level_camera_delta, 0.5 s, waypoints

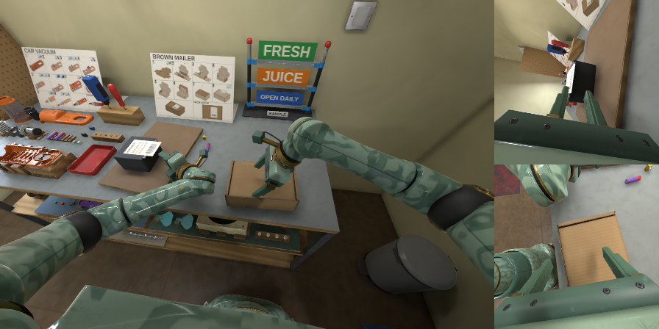R 32 427 300, -49 87 9, 9 -5 99, 94. L -295 462 414, -77 17 61, 14 99 -9, 30. Base. Head 8 50. Camera 1336, 0 77 64, 100 0 0

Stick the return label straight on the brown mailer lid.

R500500500500500500500 L449502536498497503500
